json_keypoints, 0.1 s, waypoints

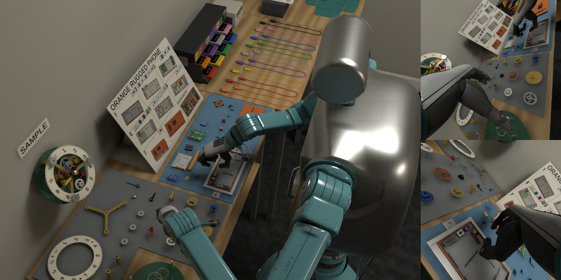R 426 -41 46, 0 0 -100, 97 24 0, 14, tips 17 26 107, 17 68 108, 6 43 74. L 422 302 150, 0 0 -100, -77 64 0, 96, tips 15 12 123, 21 -106 124, 4 -106 125. Base. Camera 88 891 1253, 24 -64 -73, -94 -34 -1
{"right": {"points": [426.1, -40.9, 165.9, 409.9, -45.1, 45.8, 443.1, -37.1, 45.9], "thumb": [17.5, 26.2, 106.7], "index": [17.2, 67.5, 107.5], "middle": [6.5, 43.3, 74.0]}, "left": {"points": [422.6, 302.1, 269.7, 377.7, 339.4, 149.9, 466.8, 265.1, 149.6], "thumb": [15.2, 12.0, 123.1], "index": [21.2, -105.7, 124.2], "middle": [4.1, -106.2, 125.3]}, "base": [0.0, 0.0, 0.000]}

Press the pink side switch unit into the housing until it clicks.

{"right": {"points": [428.7, -44.4, 166.3, 414.0, -52.6, 46.2, 444.3, -36.8, 46.3], "thumb": [17.4, 26.2, 106.7], "index": [17.0, 67.5, 107.5], "middle": [6.5, 43.4, 73.6]}, "left": {"points": [422.5, 301.0, 269.6, 377.3, 338.1, 149.8, 466.7, 264.1, 149.4]}, "base": [0.3, 0.0, 0.000]}
